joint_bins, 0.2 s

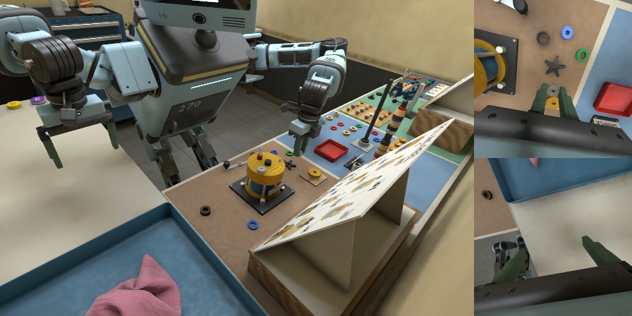R joints 68 128 -22 131 124 -82 20, 295 -439 211, 0 0 -100, 0 -100 0, 110. L joints 139 34 -103 108 -80 81 71, 493 136 81, 0 0 -100, 0 100 0, 23. Torso joints 290. Base. Camera 862 -513 577, -57 55 -61, 66 75 6

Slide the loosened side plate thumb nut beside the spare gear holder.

128 128 128 128 128 128 128 255 122 146 121 138 117 122 50 29 128 128 128 128
